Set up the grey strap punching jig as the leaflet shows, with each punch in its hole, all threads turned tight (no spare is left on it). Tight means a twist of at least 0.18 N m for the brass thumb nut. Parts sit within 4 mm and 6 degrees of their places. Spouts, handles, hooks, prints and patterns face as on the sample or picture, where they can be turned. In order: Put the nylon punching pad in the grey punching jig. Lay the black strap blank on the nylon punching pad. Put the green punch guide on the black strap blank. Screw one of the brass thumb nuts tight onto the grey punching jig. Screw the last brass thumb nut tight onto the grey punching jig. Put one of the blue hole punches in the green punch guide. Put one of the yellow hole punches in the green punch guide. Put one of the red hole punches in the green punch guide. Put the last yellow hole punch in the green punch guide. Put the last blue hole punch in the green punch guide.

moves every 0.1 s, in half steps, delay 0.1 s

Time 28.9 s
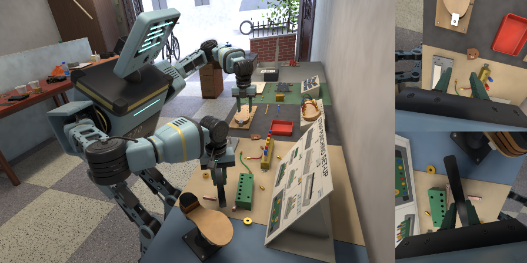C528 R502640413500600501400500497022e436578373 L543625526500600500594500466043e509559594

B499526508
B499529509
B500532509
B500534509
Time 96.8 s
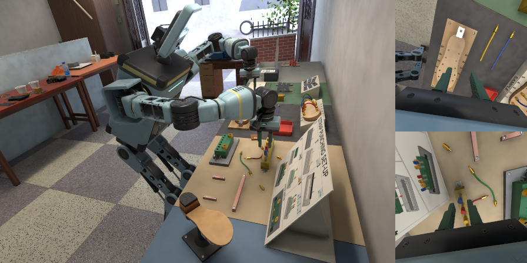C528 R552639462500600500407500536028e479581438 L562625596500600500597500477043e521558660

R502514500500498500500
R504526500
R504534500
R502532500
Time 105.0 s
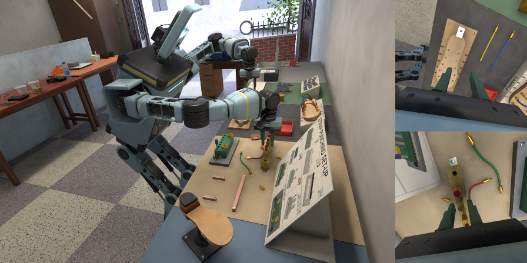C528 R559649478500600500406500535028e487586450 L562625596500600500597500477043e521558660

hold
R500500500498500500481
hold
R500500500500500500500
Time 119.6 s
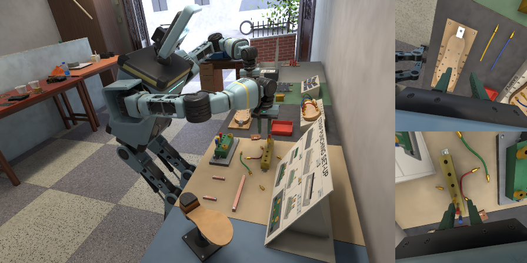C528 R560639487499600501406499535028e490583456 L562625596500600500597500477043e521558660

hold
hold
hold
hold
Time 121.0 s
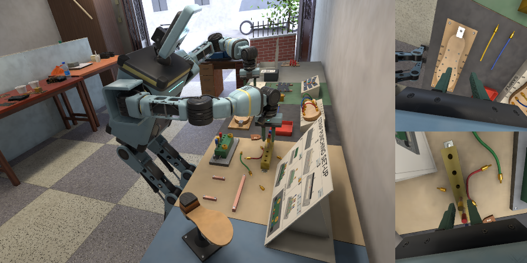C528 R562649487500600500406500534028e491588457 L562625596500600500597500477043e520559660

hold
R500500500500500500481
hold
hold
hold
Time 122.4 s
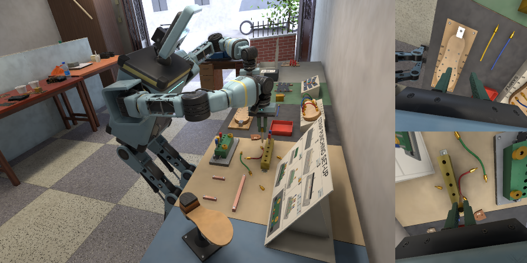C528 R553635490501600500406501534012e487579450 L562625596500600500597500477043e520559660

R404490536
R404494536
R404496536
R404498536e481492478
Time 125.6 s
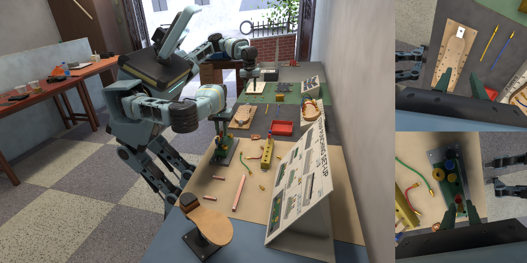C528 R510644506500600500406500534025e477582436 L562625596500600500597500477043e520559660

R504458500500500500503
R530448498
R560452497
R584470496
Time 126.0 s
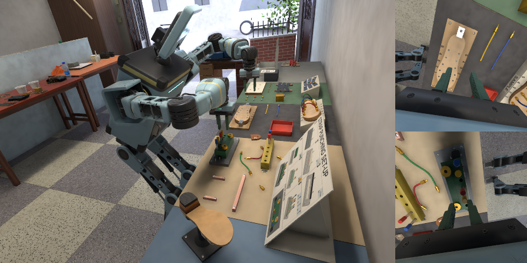C528 R517634505500600500406500535028e479577438 L562625596500600500597500477043e520559660

R598490496
R602504496
R602510496
R604514494
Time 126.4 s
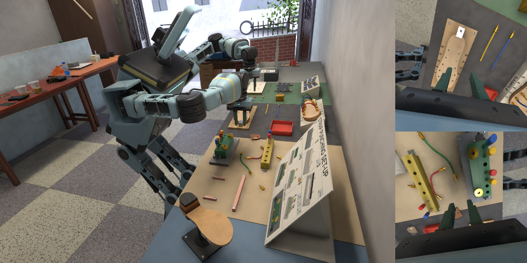C528 R539634504500600500406500535028e486578448 L562625596500600500597500477043e520559660

R604516494
R596516494
R586516498
R570516498
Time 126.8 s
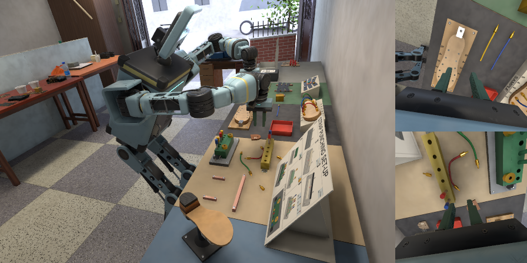C528 R558637503500600500406500535028e492581460 L562625596500600500597500477043e520559660

R554518498
R534514498
hold
hold
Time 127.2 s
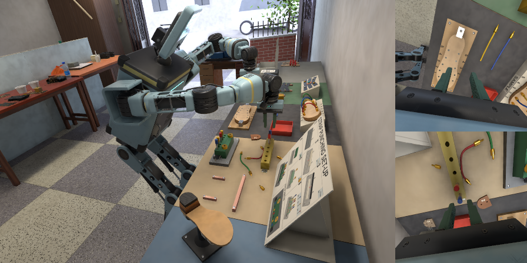C528 R568639503500600500406500534028e496583473 L562625596500600500597500477043e520559660

hold
hold
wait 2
R502512500502502500500
R504526500502502502500
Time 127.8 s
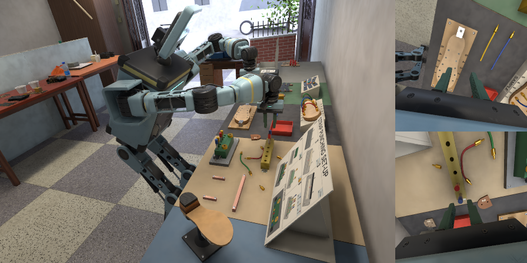C528 R568640503501600500406501535028e496583473 L562625596500600500597500477043e520559660

R502534500
R500534500
R500530500
R500524500
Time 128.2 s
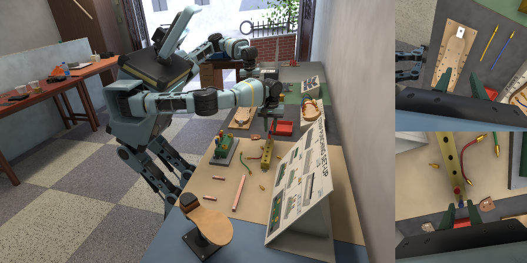C528 R568646503500600501406499535028e497587474 L562625596500600500597500477043e520559660

R500512500
R500504500
hold
R500500500500500500481
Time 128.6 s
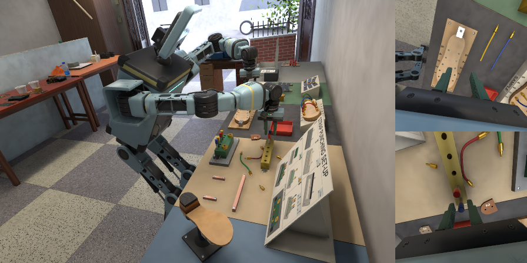C528 R568649503500600501406500535028e497588474 L562625596500600500597500477043e520559660

hold
hold
hold
hold
R500500500500500500497
R500500500500500500497
R500500500500500500506
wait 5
R500476500
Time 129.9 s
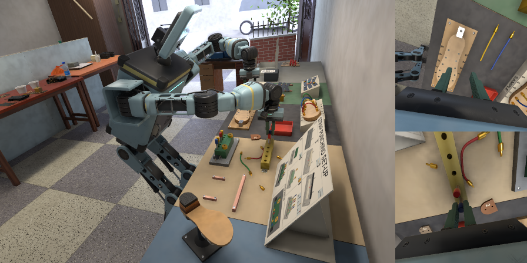C528 R568649503500600501406500535012e497588474 L562625596500600500597500477043e520559660

R498450500
R482428504
R463420511
R441434513e481458440
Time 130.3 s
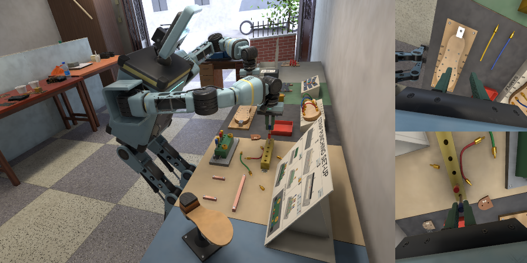C528 R567640503500600500406500535012e496583472 L562625596500600500597500477043e520559660

R422456518e471466429
R406474521
R398482524
R392492525
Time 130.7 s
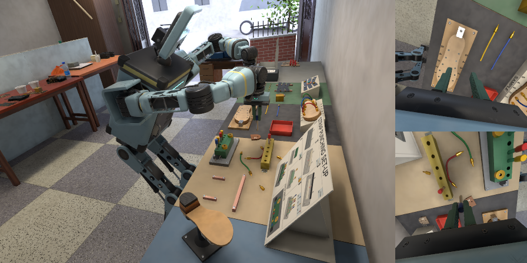C528 R548629507500600500406500535012e489575454 L562625596500600500597500477043e520559660

R392498525
R394506525
R396512525502500502500
R418520520
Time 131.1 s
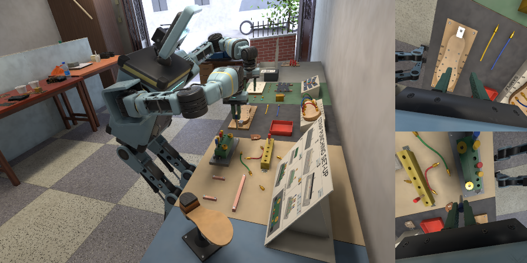C528 R527628512500600500406500535012e485575447 L562625596500600500597500477043e520559660

R449528512
R475524507
Re500496502
R498502500
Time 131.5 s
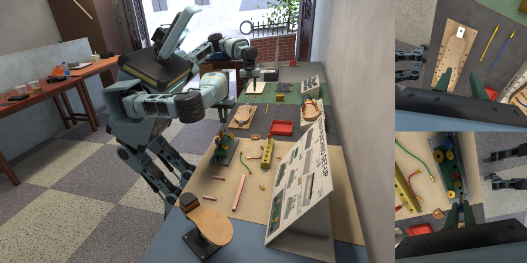C528 R514633515500600501406499535012e483577444 L562625596500600500597500477043e520559660

R500500500
hold
hold
hold
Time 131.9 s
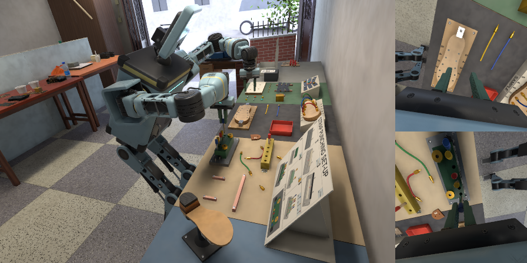C528 R514633515500600502406499535012e483576444 L562625596500600500597500477043e520559660

R500512500498500500500
R500524500496500498500
R502526502
R502522502
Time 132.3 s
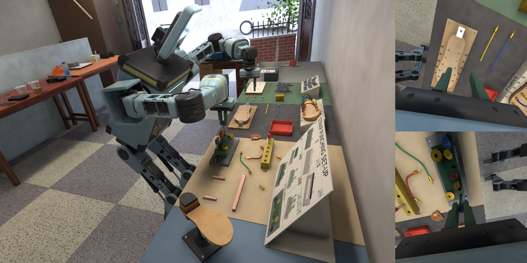C528 R514637515500600500406500535012e484577444 L562625596500600500597500477043e520559660

R500526500
R500530500
R500526500
R500520500
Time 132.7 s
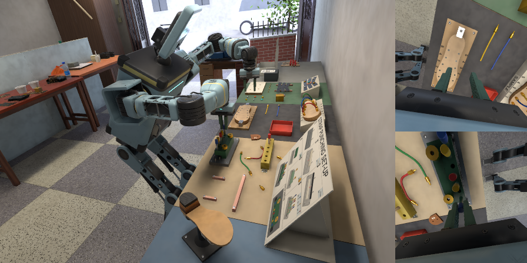C528 R514643515500600500406500535012e484581445 L562625596500600500597500477043e520559660

R500512500
hold
hold
R500504500500500500513
hold
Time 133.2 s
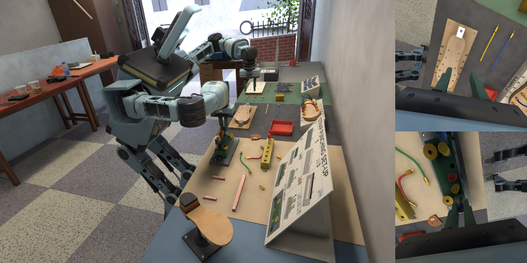C528 R514644515500600500406500535012e484582445 L562625596500600500597500477043e520559660

hold
hold
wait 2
R500476500
R496452497500500500540
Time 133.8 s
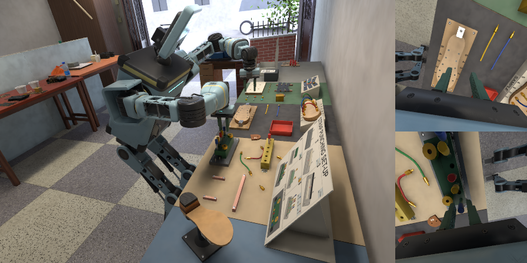C528 R514645515500600500406500535025e484582445 L562625596500600500597500477043e520559660

R475438477500500500540
R452434455500500500540
R439434443500500500529
R434438439
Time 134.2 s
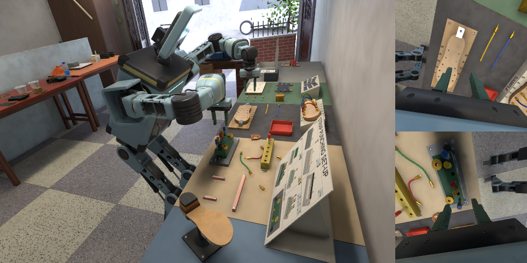C528 R509632510501600500406501535055e479576439 L562625597500600500597500477043e520559660

R432442438e431466442
R433444442e429470446
R446456452e441482459
R464470466e456486473
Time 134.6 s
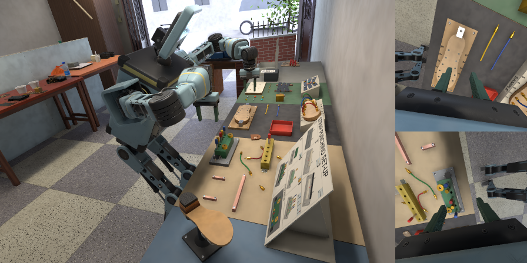C528 R493617496501600500406501535070e462568424 L562625596500600500597500477043e520559660

R482486482
hold
hold
hold
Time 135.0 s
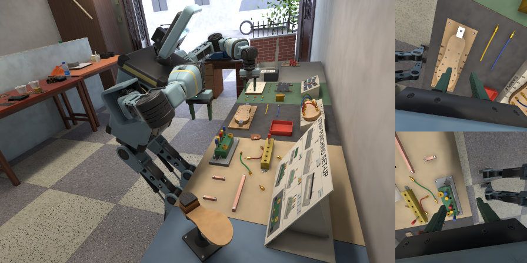C528 R490615493501600500406501535070e458567422 L562625596500600500597500477043e520559660

hold
hold
hold
hold
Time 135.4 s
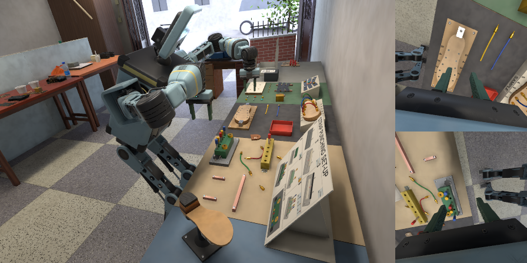C528 R490615493500600500406500535070e459567422 L562625596500600500597500477043e520559660

hold
hold
hold
hold
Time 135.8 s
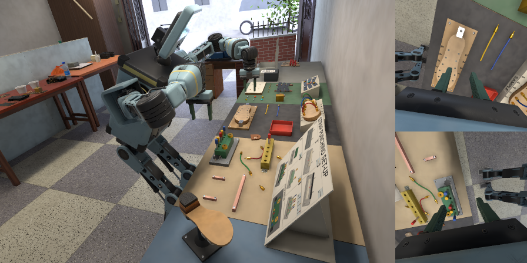C528 R490615493500600500406500535070e459567422 L562625596500600500597500477043e520559660

done
